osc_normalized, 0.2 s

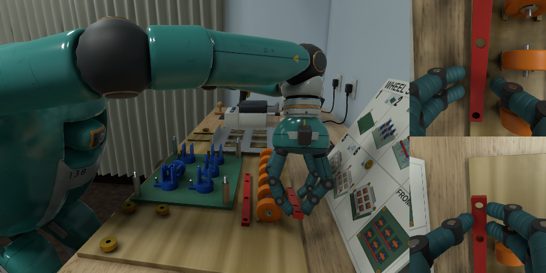R 652 -151 838, 0 -30 -95, -100 0 0, 11, tips 0 -13 145, 12 16 147, -12 15 147. L 654 -5 791, -1 -29 -96, -100 3 0, 26, tips 0 22 146, 12 -21 146, -12 -21 147. Base. Camera 594 -569 1083, -22 93 -29, 97 22 -4

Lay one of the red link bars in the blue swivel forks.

[0.000, 0.000, 0.000, 0.000, 0.000, 0.000, 0.99, 0.000, 0.000, 0.000, 0.000, 0.000, 0.000, 0.000, 0.000, 0.000, 0.000, 0.000, 0.000, 0.000, 0.000, 0.000, 0.77, 0.000, -0.025, 0.000, 0.000, 0.020, 0.001, 0.000, 0.018, 0.000, 0.000, 0.000, 0.000]
